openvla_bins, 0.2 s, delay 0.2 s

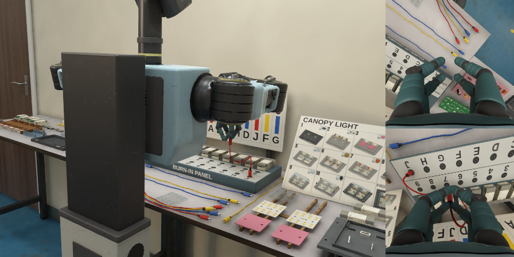R 141 31 1396, 2 94 33, -71 -22 67, 0, tips 19 -2 131, 19 8 132, -19 9 132, -19 -7 131. L -209 -46 1416, -4 100 1, -100 -4 0, 16, tips 19 16 131, 19 -16 131, -19 -16 131, -19 16 131. Base. Camera 504, 3 -98 -22

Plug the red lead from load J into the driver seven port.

129 133 131 128 128 128 0 128 128 128 128 128 128 128 128 128 128 128 128 128 128 128 128 128 128 37 128 128 128 128 128 128 128 128 128 128 128 128 128 128 128
